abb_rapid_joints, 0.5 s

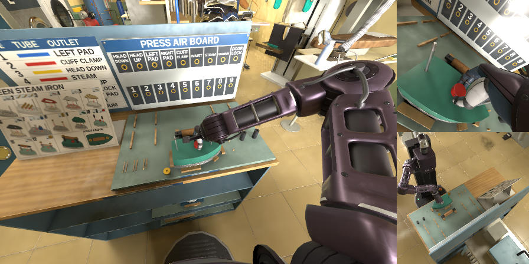R joints 110 34 -122 127 -128 61 -76, 457 -44 98, -3 10 -99, 100 9 -2, 25, tips 13 19 105, 21 57 106, 6 56 105, -9 36 47, -18 35 43. Torso joints 729. Base. Head -6 47. Camera 130 -10 520, 68 -7 -73, -10 -99 0
MoveAbsJ [110.3,34.1,-121.6,126.9,-128.4,60.7,-76.1], vmax, fine, tool0;
g_MoveTo 25.0;
Set_thumb [13.4,19.1,104.5];
Set_index [20.8,57.1,105.8];
Set_middle [5.6,56.2,105.0];
Set_ring [-8.6,35.8,46.7];
Set_little [-18.3,35.2,42.9];
Set_torso [728.8];
Set_base [0.0,0.0,0.0];
Set_head [-6.0,47.1];

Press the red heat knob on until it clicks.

g_MoveTo 43.8;
Set_thumb [13.0,11.7,104.7];
Set_index [19.8,68.1,104.9];
Set_middle [5.6,67.6,105.1];
Set_ring [-8.5,34.7,51.0];
Set_little [-17.3,33.2,47.0];
Set_base [0.2,-0.2,0.0];
